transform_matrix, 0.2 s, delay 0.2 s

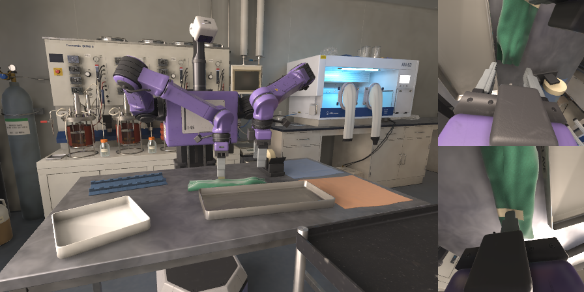R 357 11 48, 6 -2 -100, 96 -25 7, 0. L 428 133 112, -20 5 -98, -95 24 20, 60. Base. Camera 1182 -243 330, -94 28 -20, 29 96 0
right matrix: 0.255 0.965 0.064 0.357 0.967 -0.254 -0.023 0.011 -0.005 0.068 -0.998 0.048; gripper: 0.000
left matrix: -0.250 -0.948 -0.197 0.428 -0.968 0.245 0.053 0.133 -0.002 0.204 -0.979 0.112; gripper: 0.060
base: 0.000 0.000 0.000

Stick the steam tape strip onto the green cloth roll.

right matrix: 0.251 0.967 0.049 0.361 0.968 -0.250 -0.017 0.011 -0.004 0.052 -0.999 0.038
left matrix: -0.250 -0.948 -0.198 0.428 -0.968 0.245 0.053 0.133 -0.002 0.205 -0.979 0.112
